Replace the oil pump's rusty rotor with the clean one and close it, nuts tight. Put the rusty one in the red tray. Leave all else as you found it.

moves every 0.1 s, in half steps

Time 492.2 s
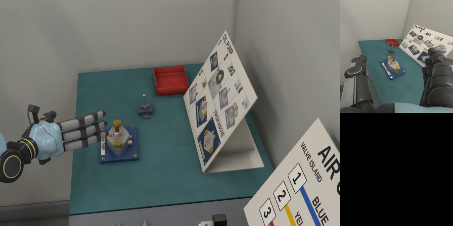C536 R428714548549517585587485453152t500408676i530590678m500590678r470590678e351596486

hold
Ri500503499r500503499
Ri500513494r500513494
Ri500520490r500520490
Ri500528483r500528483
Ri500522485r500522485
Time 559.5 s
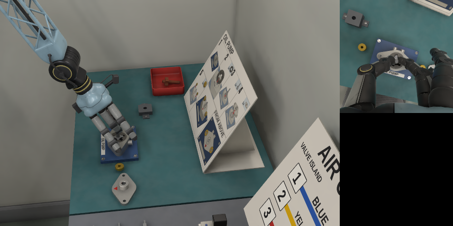C536 R451748587546588510535492407005t500484675i530595676m500513678r470605672e362588566

R500500500
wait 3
Rt500507497m500486494r500501499
Rt500501500m500499500r500501500
Rt500499500m500501500r500501500
hold
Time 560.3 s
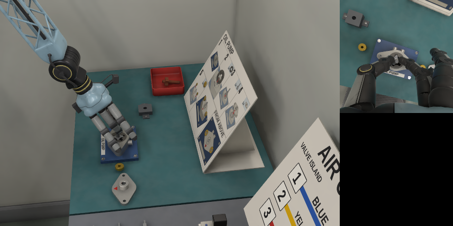C536 R451748587546588510535492407009t500483676i530595676m500515679r470606672e362588566

Rt500499500
Rt500499500m500500499
Rt500495500m500504500
Rt500490500i500514492m500510500r500509494
Rt500488500i500517491m500512500r500510493
Rt500488500i500517490m500512500r500515488
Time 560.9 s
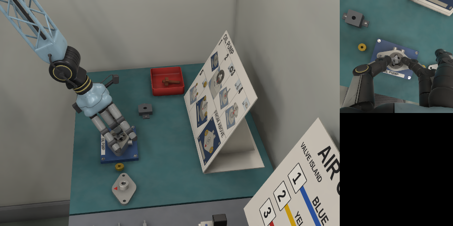C536 R451748587546588510535492407029t500473676i530608669m500525678r470611668e362588566

Ri500515490
Rt500496500i500513490r500508494
Ri500510492
Ri500506495r500506495
R500494500r500505496
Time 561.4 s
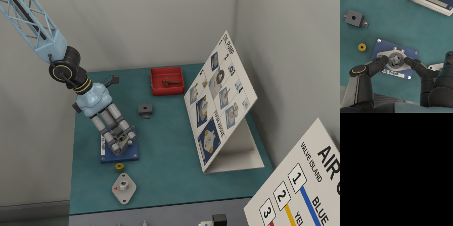C536 R451748587546588510535492407040t500467676i530624657m500531678r470619662e362588566

R500480500r500505496
R500464496500498500500r500505496
R502452487497492502500r500504496
R507454473492482507500
R511470456485468511500
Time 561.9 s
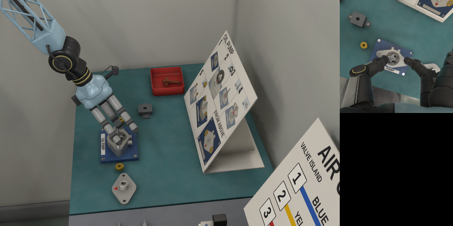C536 R452738583543590510543490410040t500467676i530625657m500531678r470624657e356584564

R516488440480458514500
R514498434479454515500
R515502431478452513500
R514506429478452513500
R516512428479454515500
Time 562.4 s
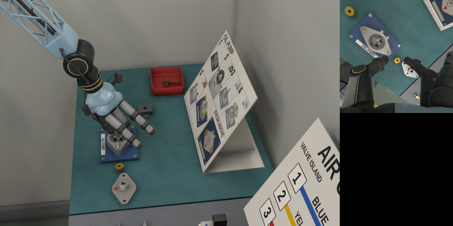C536 R455738566528596506577481439040t500467676i530625657m500531678r470625657e360585553

R515516431481454516500
R515522431487452517500
R515524431490450518500
R515528431492450518500
R515532435492450518500
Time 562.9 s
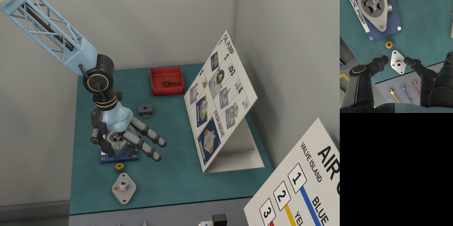C536 R458744548511599504597490480040t500467676i530625657m500531678r470625657e371592540

R514532436493454516500
R512532445492460514500
R509524455494468510500
R508518470496478509500
R504510479499486505500
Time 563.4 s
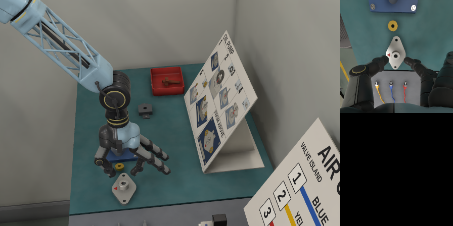C536 R461751536500600501600500509040t500467676i530625657m500531678r470625657e380600531

hold
hold
hold
hold
hold
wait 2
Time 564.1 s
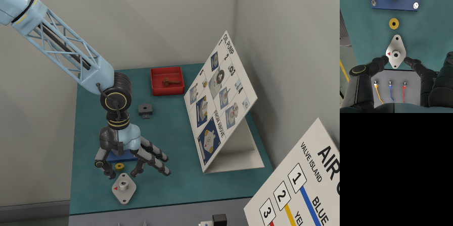C536 R461751536499600501599501511040t500467676i530625657m500531678r470625657e381600531

R500510500
R500522500499502498500
R498534501
R498538501499502498500
R497534499
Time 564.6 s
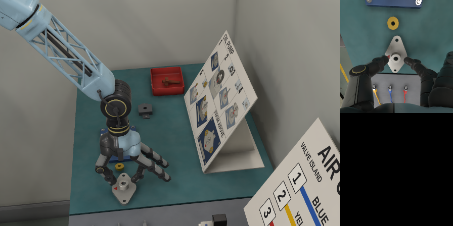C536 R460758536500600500600500510040t500467676i530625657m500531678r470625657e384603531

R500524500500502500500
R500510500
R500504500
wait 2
Rt500504500m500496500
Rt500505500m500495500
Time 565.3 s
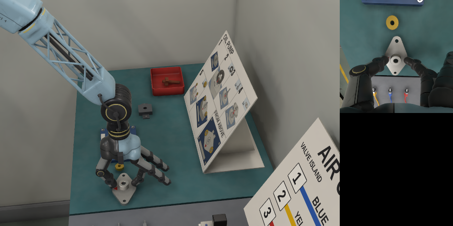C536 R461760536500600500600500509039t500468676i530625657m500530678r470625657e385605531

Rt500505500m500495500
Rt500505500m500495500
Rt500505500m500495500
Rt500500499m500495500
Rt500499500m500495500
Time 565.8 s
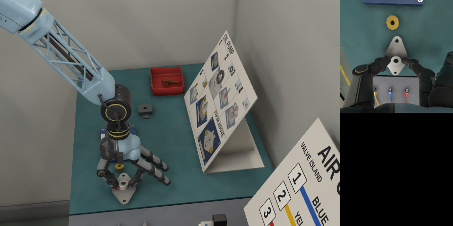C536 R461760536500600500600500509028t500472676i530625657m500523678r470625657e385605531

Rt500504499m500495499r500499501
Rt500511497i500496504m500487495r500494505
Rt500517495i500493506m500480492r500493506
R500494500t500517494i500493506m500478491r500492506
R500480500t500514496i500492506m500481493r500492506
R500460500t500509498i500492506m500488496r500492506
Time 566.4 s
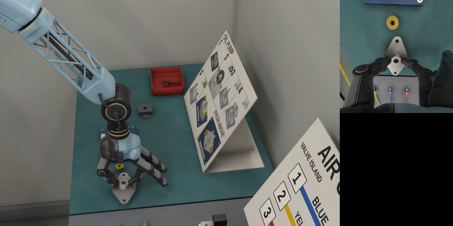C536 R460759536500600500600500509024t500475676i530617663m500522678r470616664e385604531

R500438500t500507498i500492506m500490497r500492505
R501420502t500508497i500492505m500489496r500492505
R500412504t500510497i500492505m500486495r500492505
R497418523t500511496i500494504m500483494r500492505
R493434551t500513496i500493504m500481493r500492505
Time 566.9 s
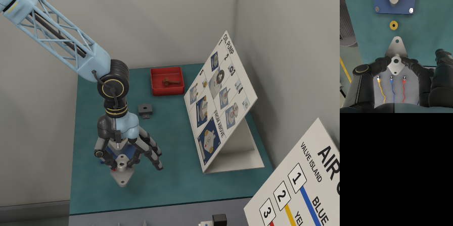C536 R460740537501600500600499509024t500475676i530605671m500523678r470604672e374595533

R487458580t500514495i500495502m500479491r500492504
R483480598498498501500t500515494i500498501m500476490
R481496606i500497501r500496502e495496542
R481500611i500496502
R482500608t500515495i500496502r500498501
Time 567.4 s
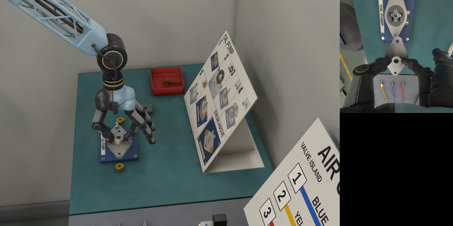C536 R456735561500600499600500510024t500475675i530599675m500522678r470596676e371592543

R482500608i500496501
R483500601500498500500
R484500588
R487504565
R492514537
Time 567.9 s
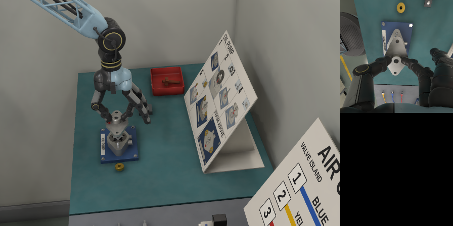C536 R452736585500600499599500511024t500475676i530595676m500522678r470594677e371592554

R497516515
R499510503
hold
hold
R500498500
hold
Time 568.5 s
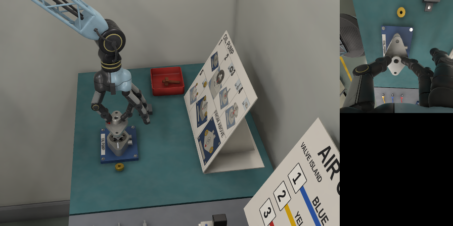C536 R452738587500600499599500511024t500475676i530595676m500522678r470594677e372593555

hold
R500498500
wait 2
R500502500
R500506500500498500500
R498510501
R498510501
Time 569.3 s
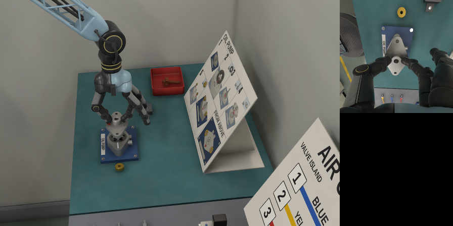C536 R452739587500600499599500512024t500475676i530595676m500522678r470594677e373594556

R498510501
R500512500
R500512500
R500512500
R500510500
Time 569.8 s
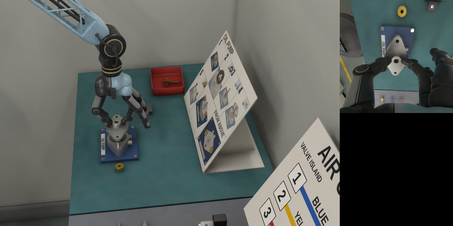C536 R452743587500600499599500512024t500475676i530595676m500522678r470594677e374595556

R500510500
R500510500
R498512501
R498512501
R500510500
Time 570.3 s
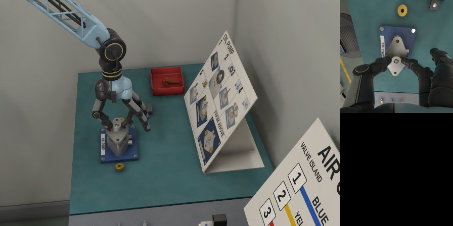C536 R452746588500600499599500512024t500475676i530595676m500522678r470594677e376596557

R500510500
R500512500
R500512500
R500512500
R500510500
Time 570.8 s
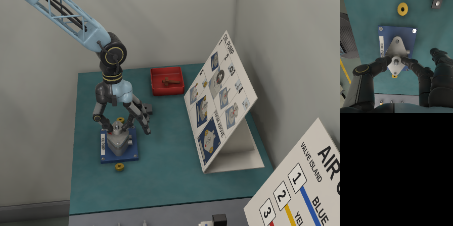C536 R452749588500600500599500512024t500475676i530595676m500522678r470594677e377598557

R500510500
R500510500
R500512500
R498510501
hold
